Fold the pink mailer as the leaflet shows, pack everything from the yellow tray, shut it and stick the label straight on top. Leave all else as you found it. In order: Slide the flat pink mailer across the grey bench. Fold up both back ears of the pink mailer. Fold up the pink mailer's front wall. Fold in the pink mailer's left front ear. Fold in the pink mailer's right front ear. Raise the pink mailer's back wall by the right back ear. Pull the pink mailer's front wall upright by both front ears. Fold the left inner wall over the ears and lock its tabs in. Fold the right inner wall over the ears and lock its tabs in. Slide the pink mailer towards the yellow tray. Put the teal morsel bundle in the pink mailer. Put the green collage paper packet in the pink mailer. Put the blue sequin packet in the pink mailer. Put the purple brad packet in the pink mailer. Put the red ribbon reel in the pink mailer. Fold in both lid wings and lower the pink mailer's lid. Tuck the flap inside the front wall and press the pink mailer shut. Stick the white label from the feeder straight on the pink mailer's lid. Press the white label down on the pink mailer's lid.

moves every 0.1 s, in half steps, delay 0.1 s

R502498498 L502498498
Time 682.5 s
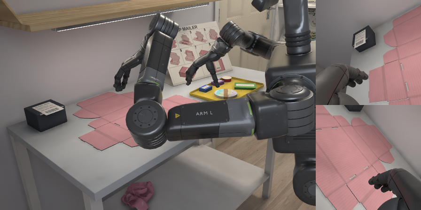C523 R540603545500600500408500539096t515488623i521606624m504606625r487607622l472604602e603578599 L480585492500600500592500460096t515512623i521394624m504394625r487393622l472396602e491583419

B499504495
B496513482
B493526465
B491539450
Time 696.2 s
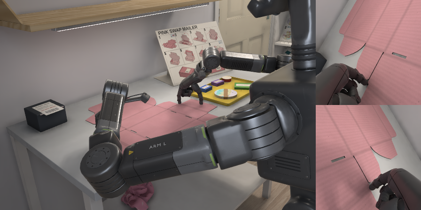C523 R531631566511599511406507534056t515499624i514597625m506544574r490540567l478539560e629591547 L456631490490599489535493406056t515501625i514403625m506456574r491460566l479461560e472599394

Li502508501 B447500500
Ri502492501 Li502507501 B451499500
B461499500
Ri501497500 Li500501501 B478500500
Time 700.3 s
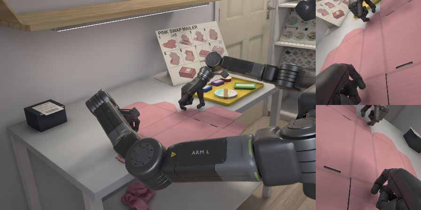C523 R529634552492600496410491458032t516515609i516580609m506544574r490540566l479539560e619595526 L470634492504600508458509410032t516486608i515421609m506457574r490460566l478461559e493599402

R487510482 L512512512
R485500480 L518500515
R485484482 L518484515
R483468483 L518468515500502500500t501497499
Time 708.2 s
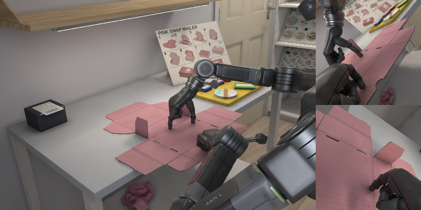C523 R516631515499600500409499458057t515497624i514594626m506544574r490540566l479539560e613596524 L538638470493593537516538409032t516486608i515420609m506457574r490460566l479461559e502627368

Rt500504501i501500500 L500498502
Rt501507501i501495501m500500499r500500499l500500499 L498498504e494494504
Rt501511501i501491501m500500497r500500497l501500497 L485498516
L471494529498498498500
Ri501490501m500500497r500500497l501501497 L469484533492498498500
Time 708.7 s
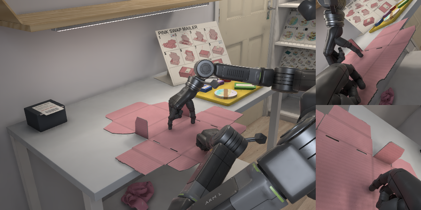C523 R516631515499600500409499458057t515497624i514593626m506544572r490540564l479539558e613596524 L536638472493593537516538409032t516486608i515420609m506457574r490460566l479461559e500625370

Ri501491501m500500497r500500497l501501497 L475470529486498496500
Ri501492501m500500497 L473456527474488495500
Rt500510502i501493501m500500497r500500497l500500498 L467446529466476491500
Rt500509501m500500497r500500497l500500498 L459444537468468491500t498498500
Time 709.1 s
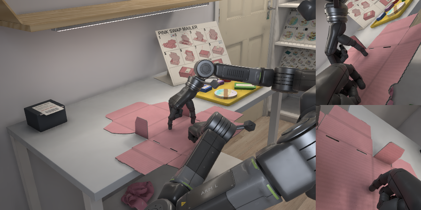C523 R516631515499600501409499458057t515497624i514593625m506544568r491540561l480540555e613596524 L531632476495597524522525406035t517488609i515420609m506457574r490460566l479461559e497619383

Ri502494501m500500497r499501498 L453452539474462493500i501503499
Rt501511501i502491501m500501498l500501499 L449466540488458498500i501509498e500464566
Rt501512501i502490501m500501498r499501499l500501499 L445476538502458504500t498495499i500502500
Rt501511501i502491501m500501498l500501499 L445494538522468513500t499488498i501507499m500500498r500500498l500500499
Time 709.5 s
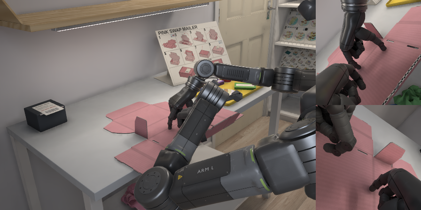C523 R516631516499600501409499459057t515497624i514594625m506544565r490541558l479540553e613596524 L522624483495599510547511412032t517488609i516426608m506457574r490460566l479461559e497612397

Rt501510501i502492501r500501498l500501499 L453508535535480521500t500479495i502512496m500500497r500500497l500500497
Rt500509501i501493501 L469512521527490517500t501474493i503518493m500500497
Rt500507501i501494501m500500501r500501500 Lt501481495i502511496m500500497r500500497
Rt500506501i501495501m500499502r500501501l501499501 L494502504t501487495i501507498m500500497r500500497l501499498
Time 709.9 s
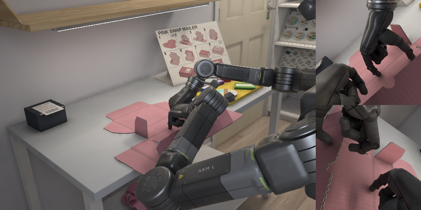C523 R516631516499600501409499458057t515498624i514593626m506545563r490542557l478542552e613596524 L514624489483595525555531422006t517469605i519440603m506457571r490460563l479461557e498615394

Ri501496501m500499503r500500502l501499502 L498502502500500502500i501504500m500500497l501499498
Rm500499503r500500502 Lt501493498i501505499m500500497r500500497l501499498
Rt501507501i502495500 L498502502t499514505i498490505m500500503r500500503l500501502
Rt501509501i502493500m500501500 L492506506506502504500t499518507
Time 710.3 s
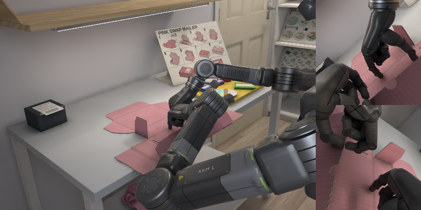C523 R516631515499600500409499458056t515497624i514593626m506544567r490542559l479541554e613596524 L514624489482595526555531423000t518459601i520445602m506457568r490460560l479460554e498615394

Rt501510501i502492501m500501498r500500499l500500499 L486510510510504506500t499521507
Rt500509501i501494501 L484516510512502508500t500513503m500500504r500500502l500500502
Rt500507501i501496501m500500499 L486520510512500510500r500500502l500500502
Rt500506501i501497501m500499501r500500501l500500501
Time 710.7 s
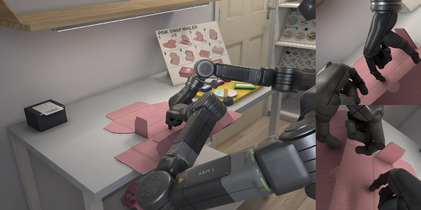C523 R516631516499600501409499458057t514498624i514593625m506545565r490542558l478541553e613596524 L512624491478592533552539424017t518477605i517433608m506457573r490460564l479461558e498617391

Rt501505501m500499503r500500502 L494516502500500500500t498511502i499494500r500500502l500500502
Rt501504501i502498501m500499504r500499503l501499502 L504500496480500487500t496517502i498488500l500500501
Rt501505501i502497501l501499502 L518484485461502475500t496520503i498489501
Rt501509501i502494501m500500501r500500501 L531470477457510475500t497515501i499493501e489452544
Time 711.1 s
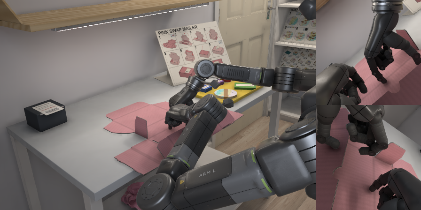C523 R516631515499600501409499458056t514498624i513593626m506544569r490541561l479540555e613596524 L513624490482595527554532422033t516489608i516425608m506457574r490460566l479461560e497614395

Rt501512501i502491501m500501498r500501498l500501499 L537462471465516479500t499506500
Rt500514501i501489501m500500497l500501498 L535442471480518487500t500502500
Rm500500497r500500497 L531428475490516494500t500498500
Rm500500497r500501497l500501498 L520444485t501492500
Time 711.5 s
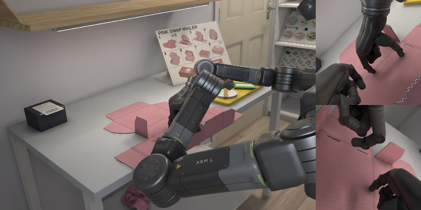C523 R516631516499600500409499458056t515498624i514593626m506544567r490542559l479541554e613596524 L520615484496600508548509413044t514498609i516421609m506457574r490460566l479461560e495606401

Ri501490500m500500497l500501498 L508476494t501489499
Lt501490499
Rt501513501m500501498r499501499l500501499
Rt500511501i501493501
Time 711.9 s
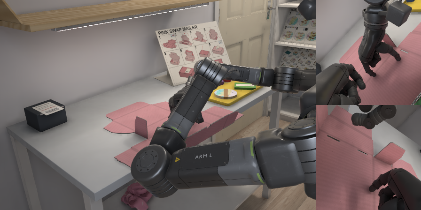C523 R516631516499600500409499458056t515498624i514592625m506544564r490542557l478542552e613596524 L522610482496600507546508411033t515487608i516421609m506457574r490460566l479461560e495604402

Rt500508501i501495501m500501500
Rt500507501i501497501m500500502r500499501l501499501 L500500502
Rt500506501i501498501m500499504r500499503l501498502 L500502504
Rt500505500i501499500m500499505r500499504l501498503
Rt500504500m500499504r500499504l500499503
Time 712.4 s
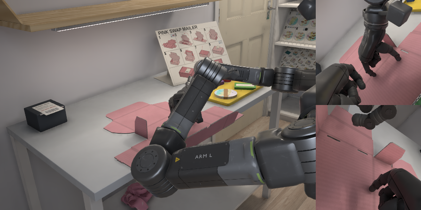C523 R516631516499600500409499458056t515498624i514592626m506544566r490542558l479541553e613596524 L522610483496600507546508411032t515486608i516421609m506457574r490460566l479461560e495604402

Rt500506501i501498500m500500503
Rt500505501i501498501
Rt500504501i501499501r500500501l501500501
Rm500500502r500500501l501500502 L512516490500506500500
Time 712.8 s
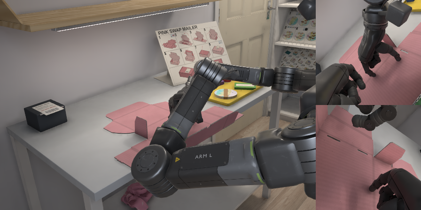C523 R516631516499600500409499458056t515497624i514592626m506544569r490541562l478540556e613596524 L522610483496600507546508411032t515486608i516421609m506457574r490460566l479461560e495604402

Ri501500500r500500502 L531546471502518500500
Rl500499501 L531570471502520500500
L504572494500510500500
L473548523502490500500t501495499i501505499
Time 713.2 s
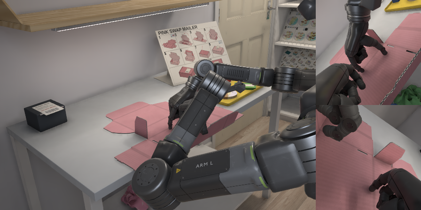C523 R516631516499600500409499458056t515497624i514592625m506544571r490541563l478539557e613596524 L526621479497600509537509407032t515486608i516421609m506457574r490460566l479461560e496612395

L451518538504472502500
Rm500500501 L447500542516466507500i501510499e504502512
Rt500503500r500499501l501500501 L447504542533472519500t500498499i500501499e502514490
L463510531535484521500t501491498i501505498m500500498r500500498l500500498
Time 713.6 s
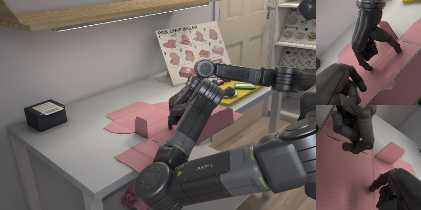C523 R516631516499600500409499458056t515498624i514593625m506544572r490541564l479539557e613596524 L516624487489598518553521418026t516484607i517429608m506457574r490460566l479461560e497613395

Ri501500500 L480506515520494513500t500488497i501505497m500500497r500500497
Rm500500501 Lt500493499i500502499m500500497l501500497
Ri501500500 Lt500494499i500502500m500500497r500500497
Lt500496499i500502500l500499498
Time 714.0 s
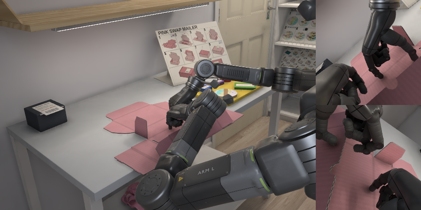C523 R516631516499600500409499458056t515498624i514593625m506544573r490540564l479539558e613596524 L513624489482595526553532422017t517476605i517431606m506457571r491460563l479461557e497616393

Lt501494499i501504499m500499498r499499498
Lt501493499i501505499
L498502502t501493499i501506499m500500498l500500499
L496506506504500504500t501492499i501505500m500500498r500499499
